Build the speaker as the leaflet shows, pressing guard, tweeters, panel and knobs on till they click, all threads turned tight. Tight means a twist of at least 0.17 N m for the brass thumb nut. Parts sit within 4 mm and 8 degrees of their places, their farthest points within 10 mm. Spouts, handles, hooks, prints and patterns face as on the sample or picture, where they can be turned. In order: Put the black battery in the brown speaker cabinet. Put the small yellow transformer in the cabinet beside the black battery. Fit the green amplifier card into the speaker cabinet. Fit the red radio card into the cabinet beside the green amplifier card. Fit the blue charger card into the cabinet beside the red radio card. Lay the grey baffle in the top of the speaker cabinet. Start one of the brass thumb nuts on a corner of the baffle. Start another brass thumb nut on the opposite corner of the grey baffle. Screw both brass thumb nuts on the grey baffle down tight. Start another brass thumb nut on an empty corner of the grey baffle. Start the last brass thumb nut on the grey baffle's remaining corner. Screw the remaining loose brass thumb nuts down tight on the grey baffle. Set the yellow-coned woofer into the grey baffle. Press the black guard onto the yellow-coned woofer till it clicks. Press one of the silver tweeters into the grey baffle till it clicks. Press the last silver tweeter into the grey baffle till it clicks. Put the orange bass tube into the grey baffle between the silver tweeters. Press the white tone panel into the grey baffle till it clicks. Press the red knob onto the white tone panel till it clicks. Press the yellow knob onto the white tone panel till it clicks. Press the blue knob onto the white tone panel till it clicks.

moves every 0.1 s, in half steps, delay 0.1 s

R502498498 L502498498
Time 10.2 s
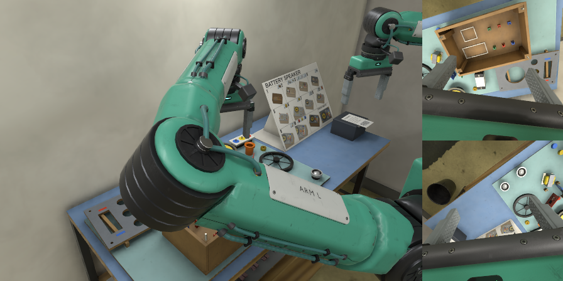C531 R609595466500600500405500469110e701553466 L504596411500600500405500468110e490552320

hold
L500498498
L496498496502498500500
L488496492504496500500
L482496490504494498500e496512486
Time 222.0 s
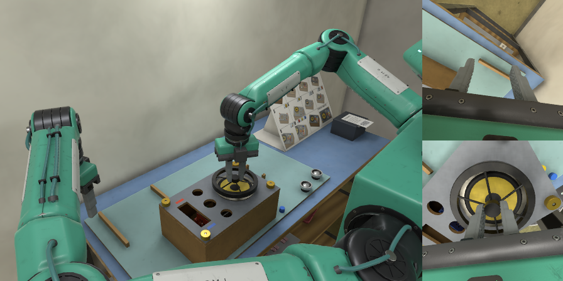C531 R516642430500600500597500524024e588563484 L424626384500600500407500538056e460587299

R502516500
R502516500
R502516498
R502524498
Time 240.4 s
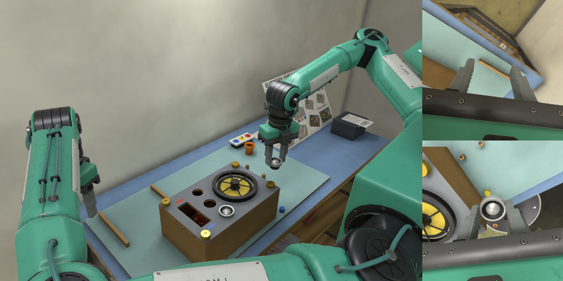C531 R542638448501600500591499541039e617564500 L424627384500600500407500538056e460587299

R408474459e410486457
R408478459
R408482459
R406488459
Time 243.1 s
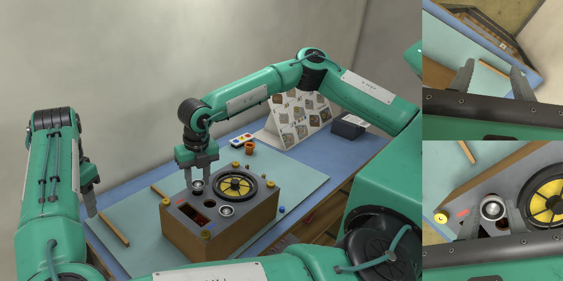C531 R489643425500600500591500541039e569573470 L424626384500600500407500538056e460587299

R504510498
R504502500
hold
hold
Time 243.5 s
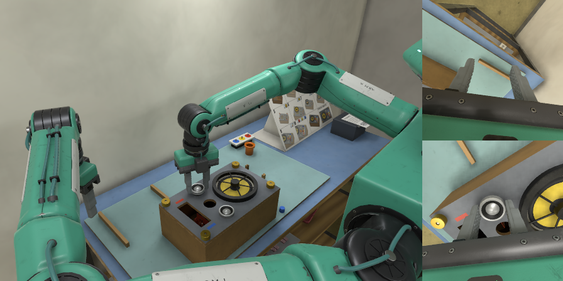C531 R489646425500600500591500541039e569574471 L424626384500600500407500538056e460587299

R502508500
R502520500
R504526500
R504530500
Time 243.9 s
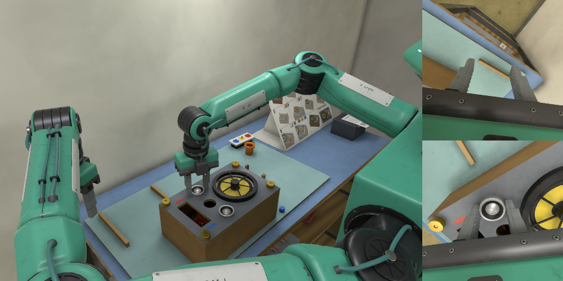C531 R489648425500600499591500541039e568575471 L424626384500600500407500538056e460587299

R504538500
R504546500
R504536500500500500500
R504524500
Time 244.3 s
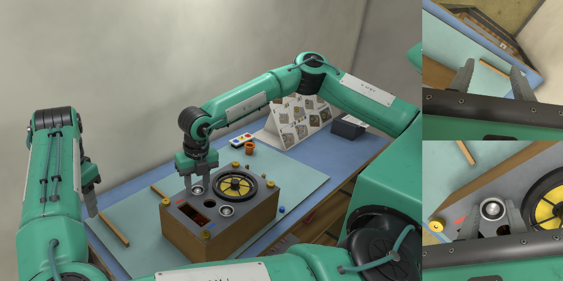C531 R488648425500600500591500541039e568575470 L424626384499600500407499538056e460587299

R504510500
R504498500
R504496500
hold
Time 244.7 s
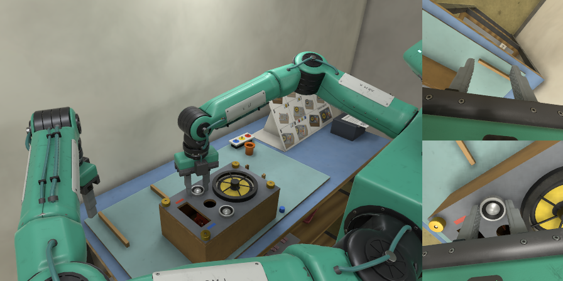C531 R488648425500600500591500541039e568575471 L423627384500600500407500538056e460587299

hold
hold
R504494500
R504492500
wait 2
R504492500500500500510
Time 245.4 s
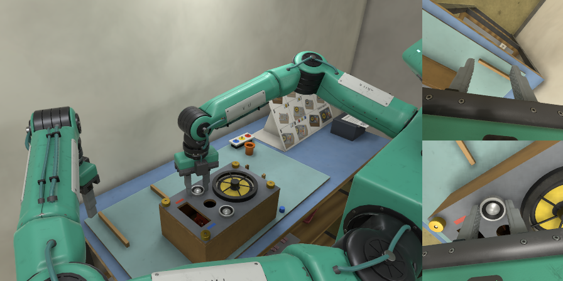C531 R488648425500600500591500541039e569575471 L424627384500600500407500538056e460587299

hold
hold
hold
R502492500
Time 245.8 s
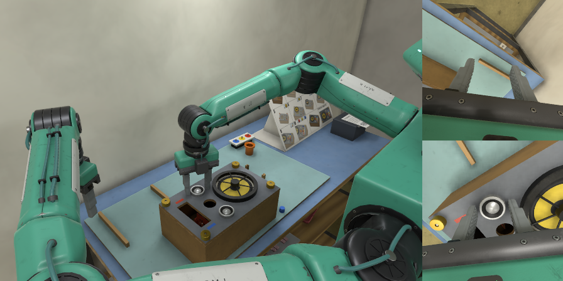C531 R489647425500600500591500540049e569574471 L424626384500600500407500538056e460587299

R502476500
R508464506500498500500
R516462520500494500500
R526470544500486500500
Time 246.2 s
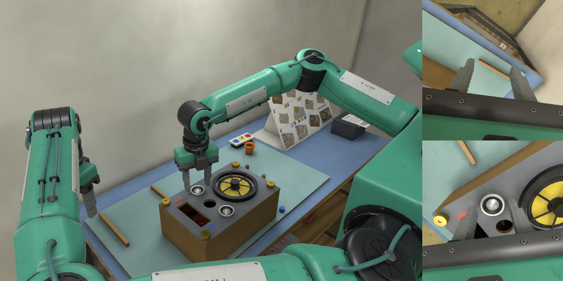C531 R489642426500600500591500542049e571571472 L424627384500600500407500538056e460587299

R538482574500478500500
R547496590500472500512
R551504596498470500500
R551508596500470500500e562510558
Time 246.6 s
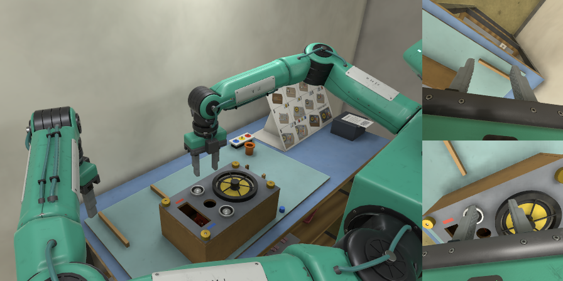C531 R497639441500600500583500556061e582572484 L424626384500600500407500538056e460587299

R551510594500470500500
R549512594500470500500
R549516596500470500500
R549518594500472500500
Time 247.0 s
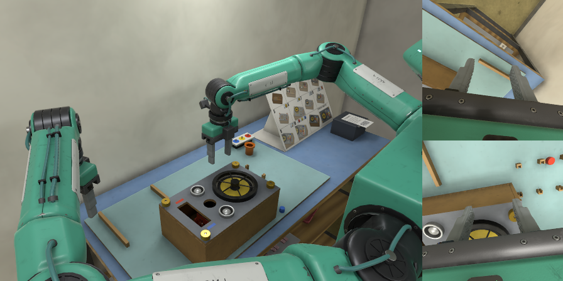C531 R507642462500600499568501573061e596575496 L424626384500600500407500538056e460587299

R551518594500472500500
R549520592502470500500
R549522592502470500500
R549522592500470500500e554520526
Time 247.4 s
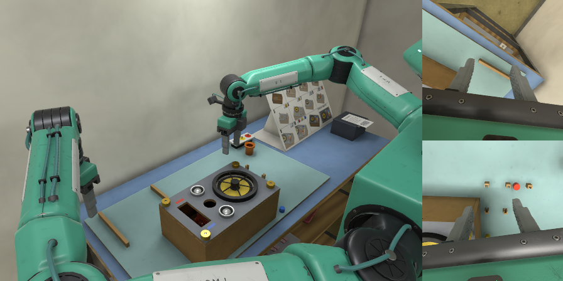C531 R517646482500600500550500586061e610580504 L424626384500600500407500538056e460587299

R549524594500472500500
R549526594500472500500
R547528592500472500500
R547530590500472500500
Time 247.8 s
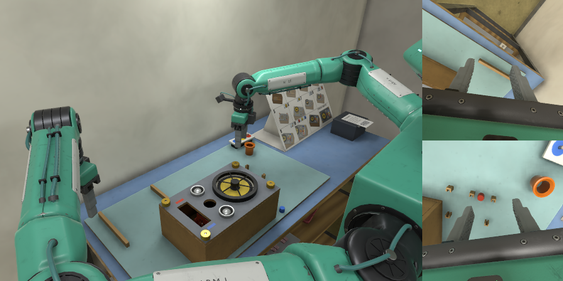C531 R527652502500600499531501595061e621585508 L424626384500600500407500538056e460587299

R547532588502472500500
R540532572502476500500
R526528546500484500500
R514520524500492500500
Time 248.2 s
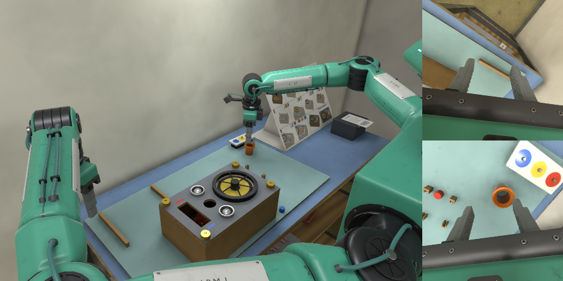C531 R536659519500600499513501599061e628590511 L424626384500600500407500538056e460587299

R508508510
hold
R502498498
hold
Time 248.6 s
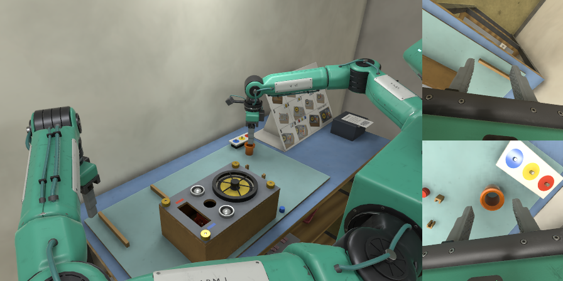C531 R537661521500600499511500599061e629591511 L424626384500600500407500538056e460587299

hold
hold
R500498498
hold
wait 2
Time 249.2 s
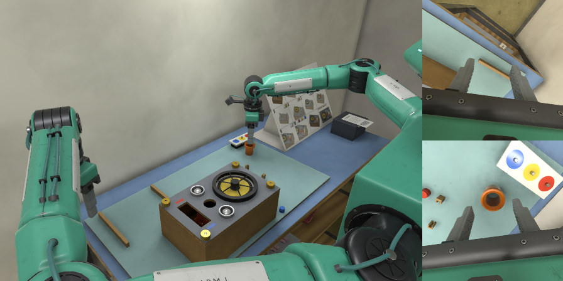C531 R536661520500600500511500599061e628591511 L424626384500600500407500538056e460587299

R502514500
R502528500
R504536500e490514500
R504532500e492512500
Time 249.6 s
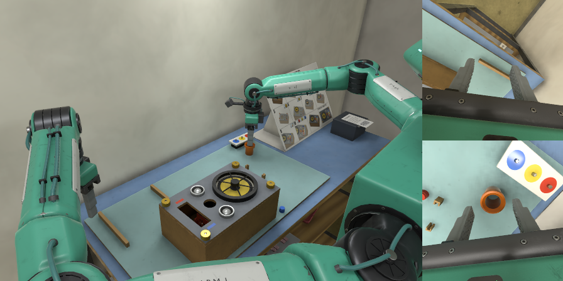C531 R536665521501600499511501599061e628593511 L424626384500600500407500538056e460587299

R502520500e492510500
hold
hold
R502500498500500502460
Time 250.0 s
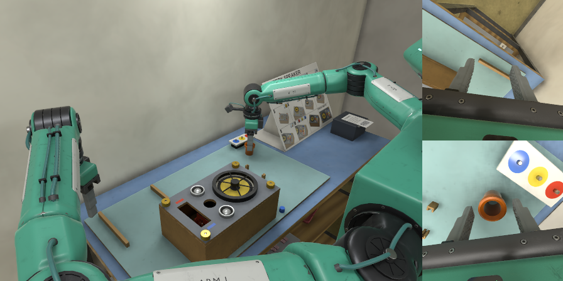C531 R537669521500600499511501599061e628594511 L424626384500600500407500538056e460587299

R502500498500500502460
R504498500500500500460
hold
R502498500
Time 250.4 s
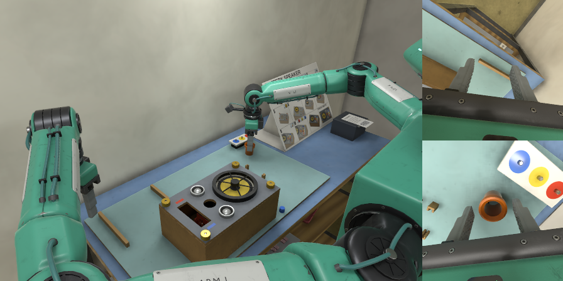C531 R537669521500600499511501599061e628594511 L424626384500600500407500538056e460587299

hold
R502498500500500500460
R502498500500500500490
R502496498500500500490
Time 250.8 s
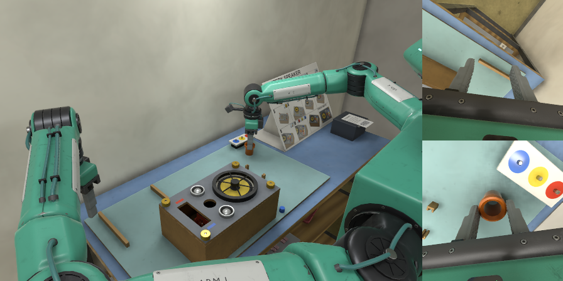C531 R537669521500600499511501599042e628594511 L424626384500600500407500538056e460587299

R502482498500498502490
R500462494
R494438478498498500500
R486422458496496500500
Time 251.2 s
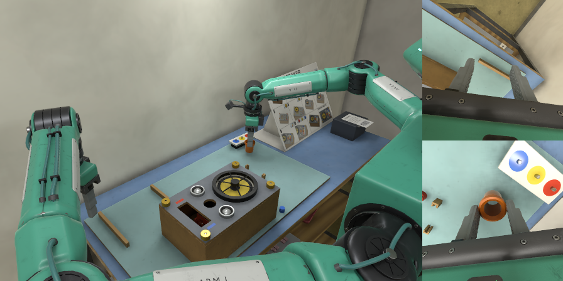C531 R536662519500600499510501600042e628591511 L424626384500600500407500538056e460587299

R478422436494494500500
R475432424
R473442416496496500500e466468486
R471446412496496500500
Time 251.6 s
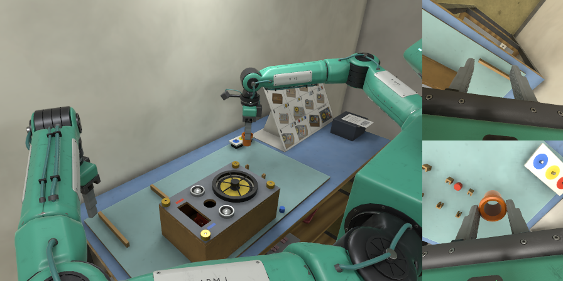C531 R530647504500600496506504600042e624584509 L424627384500600500407500538056e460587299

R469450408496496500500
R469454408496496500500
R469458406496498500500
R469462404496498500500
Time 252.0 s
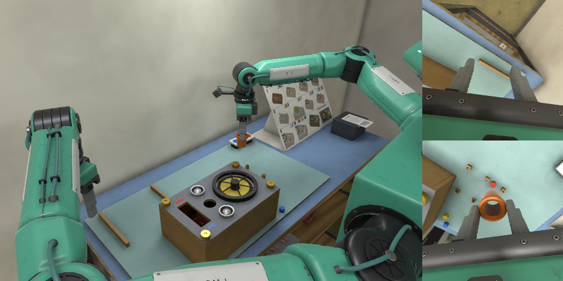C531 R523637484500600493504507600042e615578505 L424626384500600500407500538056e460587299

R469466404496496502500e448476474
R467468404496496502500
R467470402496498500500
R467474402496498500500
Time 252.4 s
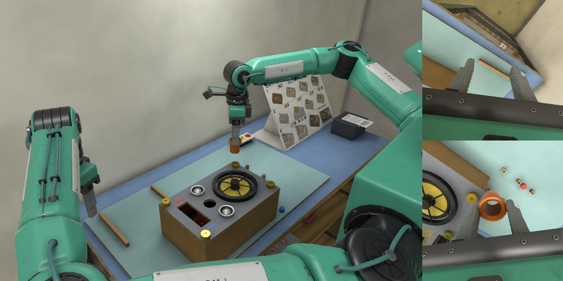C531 R515631463500600491502509600042e604573499 L424626384500600500407500538056e460587299

R467476400496496500500
R467478402496496502500
R467484402496496502500
R467488400496496500500
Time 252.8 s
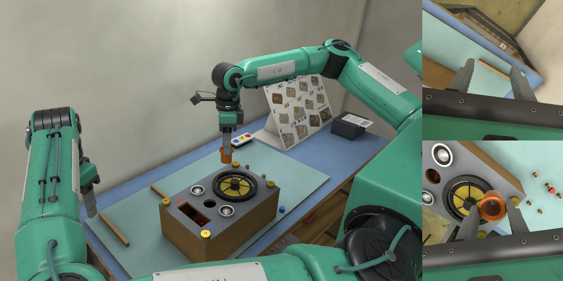C531 R507627442500599488499512599042e591571491 L424627384500600500407500538056e460587299

R467496398496496500500
R467506400494496500500
R469520410494496502500e444512454
R475534422494496502500e450520460
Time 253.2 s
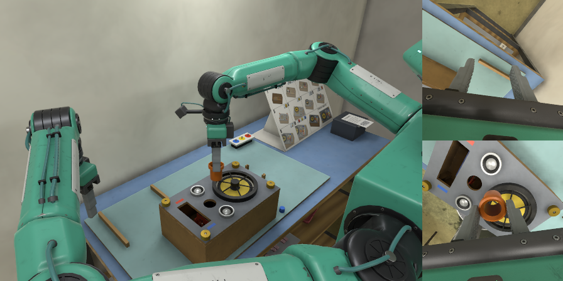C531 R500628421501599485496515599042e578571480 L424626384500600500407500538056e460587299

R486538450496496502500e466524476
R496534476496496500500e480524490
R500518494
hold
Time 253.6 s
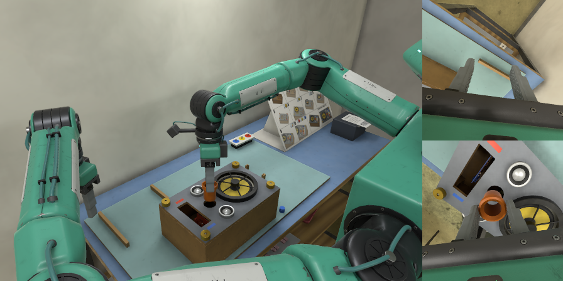C531 R497635414501598482493518598042e574575477 L424626384500600500407500538056e460587299

hold
hold
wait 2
R504498502
hold
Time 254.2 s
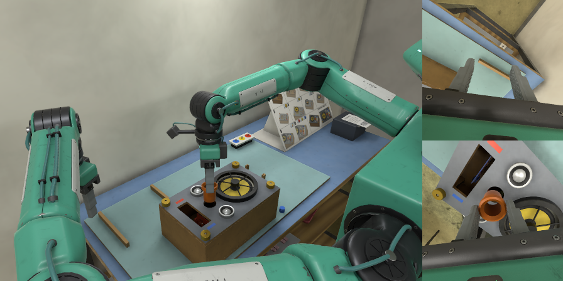C531 R497635414501598482493518598042e574575477 L424626384500600500407500538056e460587299

hold
hold
R504508500
R504516498
R504518498
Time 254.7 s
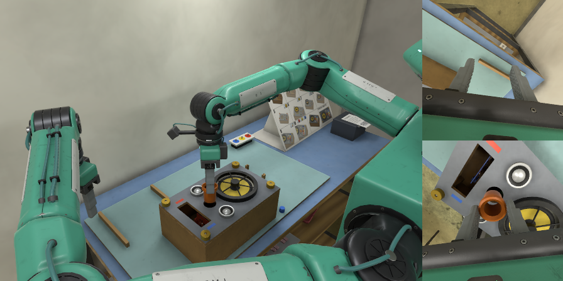C531 R497637414501598483493518598042e573576477 L424626384500600500407500538056e460587299

R502512500500498500500
R502506502500486502500
R502502504502474504500
R504500502508468506500
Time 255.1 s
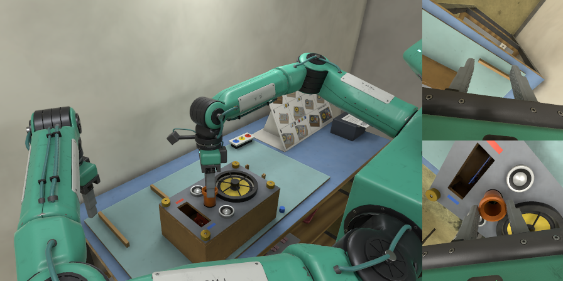C531 R497639415502599483484517597042e573578477 L424626384500600500407500538056e460587299

R504500498514468506500
R504498496518468506500
R502498496518466504500
R502500498514466502500
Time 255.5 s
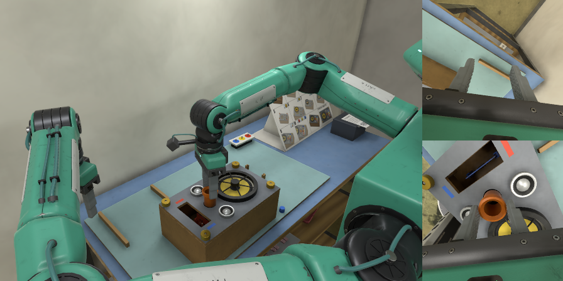C531 R497639414501600494460505592042e571575474 L424626384500600500407500538056e460587299

R504502498512468502500
R504504498508472502500
R502506498502476502500
R502506500500486500500
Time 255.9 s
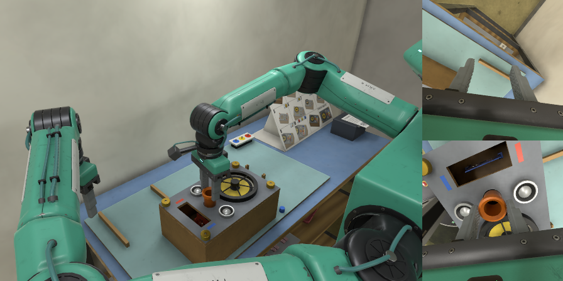C531 R498640413500600500442500581042e569575472 L424626384500600500407500538056e460587299

hold
hold
hold
R504504500500510500500
R502508500500520500500
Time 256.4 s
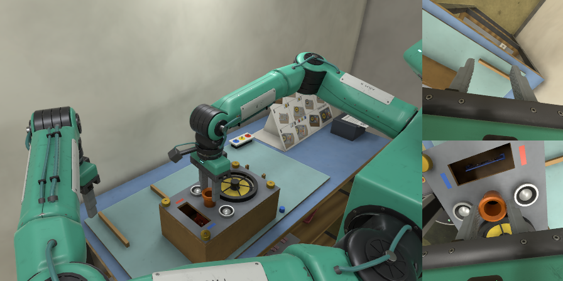C531 R497641413500600500440500580042e569576472 L424626384500600500407500538056e460587299

R502512500500528500500
R504514500500532500500
R504516500500536500500
R504518500500538500500
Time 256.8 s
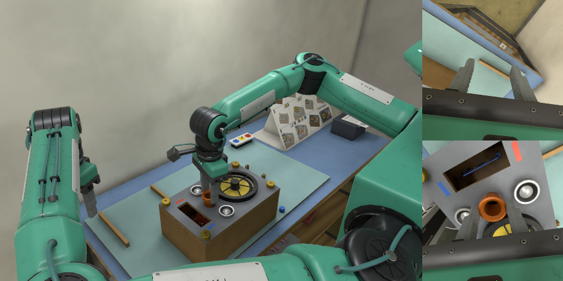C531 R497643413500600500458500591042e569576472 L424626384500600500407500538056e460587299

R504518500500538500500
R504516500500536500500
R504516500500534500500
R504518500500530500500
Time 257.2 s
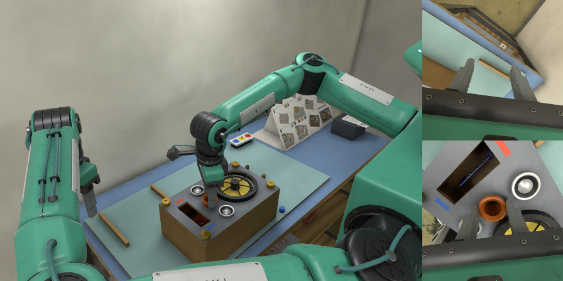C531 R497646413500600500482500598042e569576472 L424626384500600500407500538056e460587299

R504522500500518500500
R504526500
R504532500
R504538500
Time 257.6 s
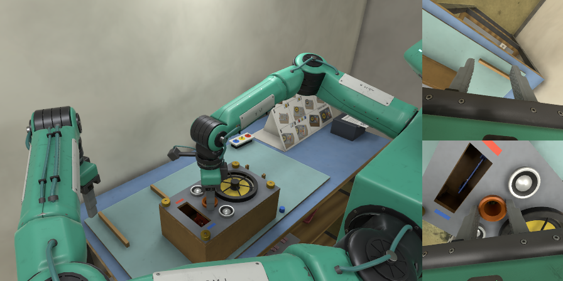C531 R497648413500600500493500600042e568576471 L424626384500600500407500538056e460587299

R504530500
R504520500
R504510500
R504502500
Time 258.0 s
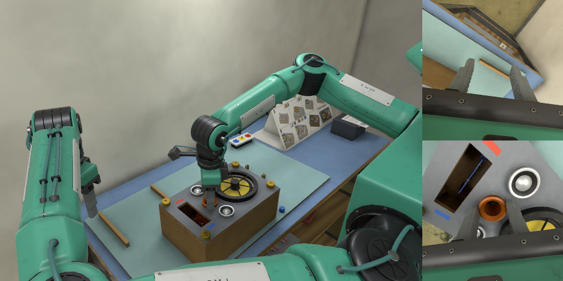C531 R497648413500600500493500600042e569576472 L424627384500600500407500538056e460587299

R504500500
hold
hold
hold
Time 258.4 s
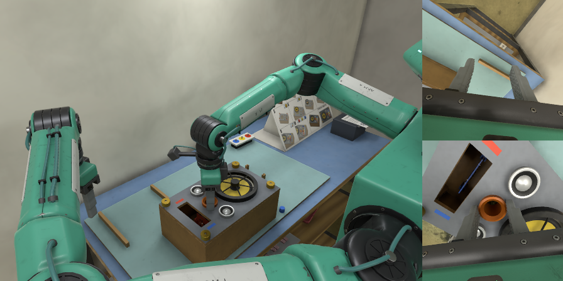C531 R497648413500600500493500600042e569576472 L424626384500600500407500538056e460587299

R504500500500500500510
hold
hold
hold
R502494500
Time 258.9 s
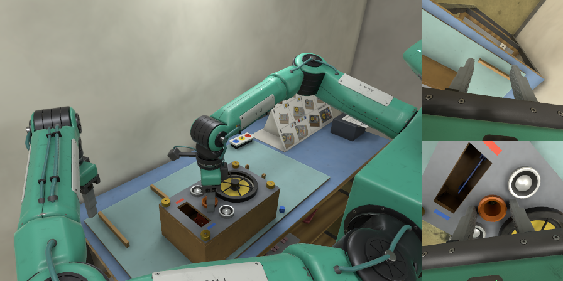C531 R498648413500600500493500600052e569576472 L424626384500600500407500538056e460587299

R502480500
R504466502500502500500
R506458512500504500500e512476502
R510458526500506502500
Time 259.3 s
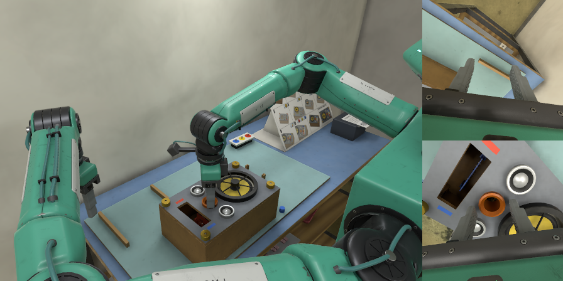C531 R498642414500600500494500600052e570573472 L424627384500600500407500538056e460587299

R518470558500512502500
R525482586500518504540
R529492604500522504540
R529498604500522504537
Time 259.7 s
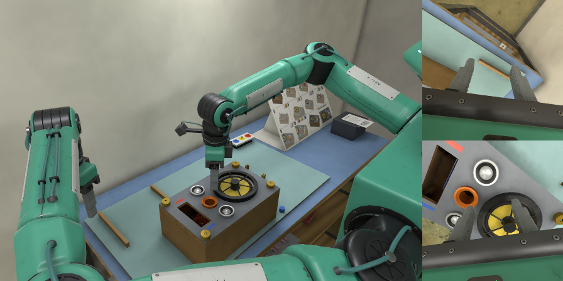C531 R502638430498600500506500600080e581570482 L424626384500600500407500538056e460587299

R527502604500522504500
R529506604502522504500
R529508604502522504500
R529510606502522504500
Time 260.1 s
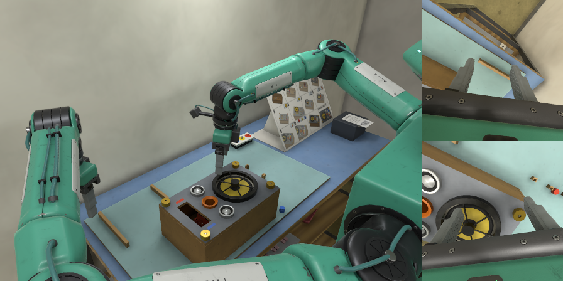C531 R507639453495600501522500598095e594571493 L424626384500600500407500538056e460587299

R529512606502522504500e556510536
R529512604502522504500e554508532
R529512604502522504500e550512528
R529514604502522504500
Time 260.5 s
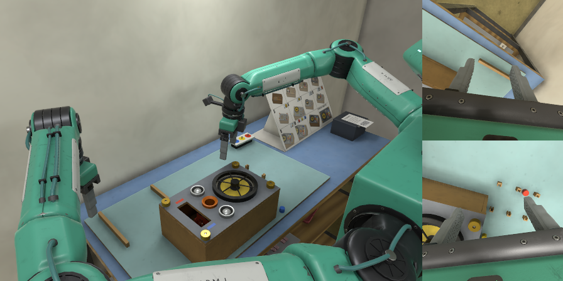C531 R513642475492600503538500593095e606573500 L424626384500600500407500538056e460587299

R529516604502522504500
R527516604502522504500
R529518602502522504500
R529520604504524504500
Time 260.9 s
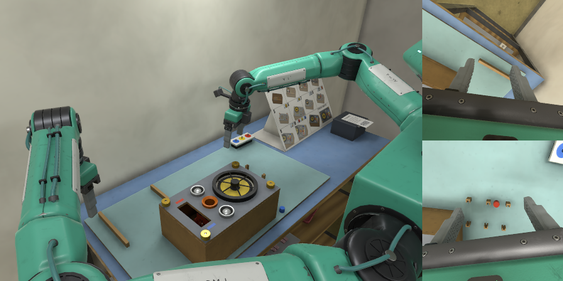C531 R519646498490599505553501585095e617577505 L424626384500600500407500538056e460587299

R529522602504522504500
R529524604504522504500e524520512
R529526602504522504500e518518510
R527528600504522504500e514520508
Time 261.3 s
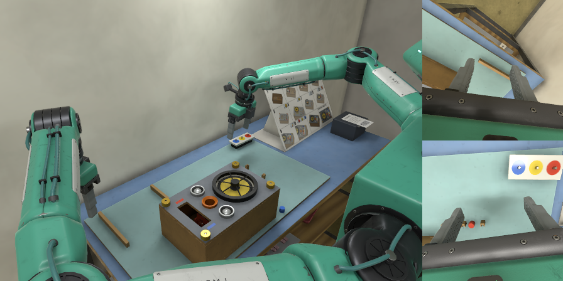C531 R525652520489599509566500575095e623581508 L424626384500600500407500538056e460587299

R527534598504520502500
R525538590502518502500
R520534564502514502500
R512528536502508502500
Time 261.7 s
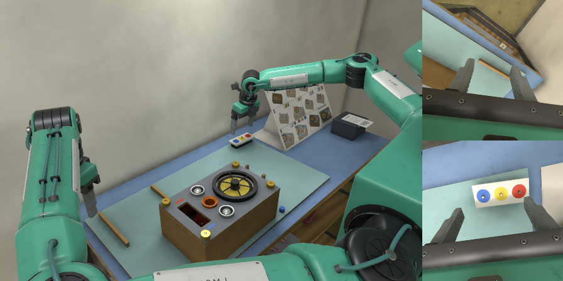C531 R529660538489599512575500566095e625587509 L424626384500600500407500538056e460587299

R506516514
hold
hold
hold
hold
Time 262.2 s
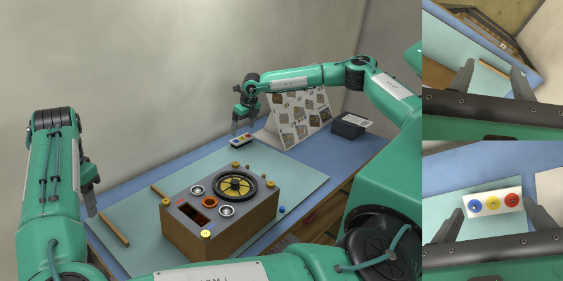C531 R530662540489599513576500565095e625588510 L424626384500600500407500538056e460587299

hold
R502498498
hold
R502498498
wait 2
R502514500
R502530500
R502538498
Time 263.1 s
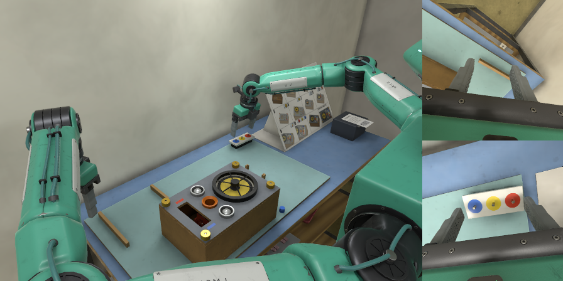C531 R530665540489599513576500565095e625590510 L424626384500600500407500538056e460587299

R502536498
R502522498
R502508500
hold
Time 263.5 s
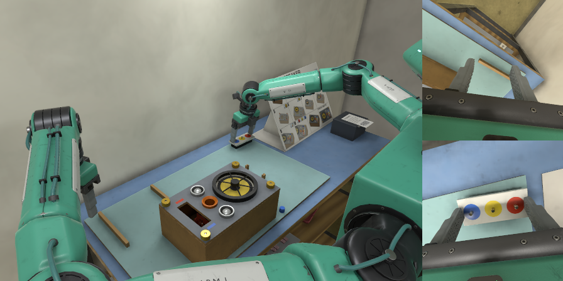C531 R530670540489599513576500565095e624592510 L424626384500600500407500538056e460587299

hold
R502498498500500500460
R502498498500500500460
R502498500500500500460
R502498500500500500460
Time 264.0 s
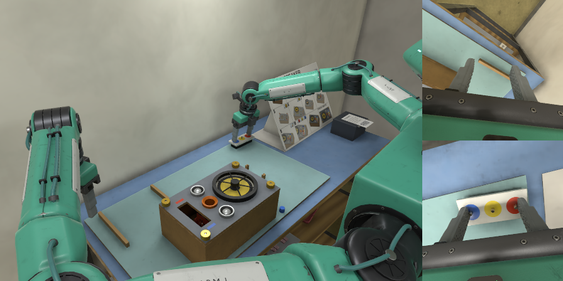C531 R530670540489599513576500565076e624592510 L424626384500600500407500538056e460587299

R502496500500500500490
R502482498500500500490
R502460494500500500490
R494438472500492500500
R486424448500482500500
